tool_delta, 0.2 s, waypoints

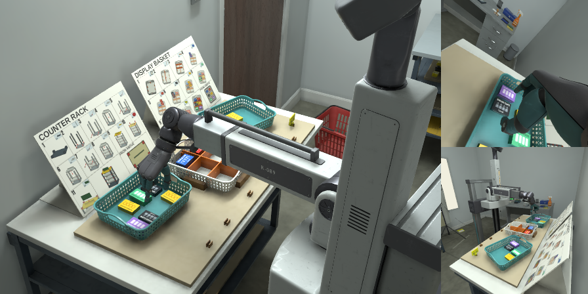R -185 1014 1247, -1 100 0, -66 0 -75, 36, tips 15 9 122, 15 85 123, 6 36 87, -9 31 79, -18 32 70. Base. Camera 1139, 1 56 83, 100 -1 0

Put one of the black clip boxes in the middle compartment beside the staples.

R506515507498502485499t500500500i500499500m500500500r500500499l500501500 B500501500
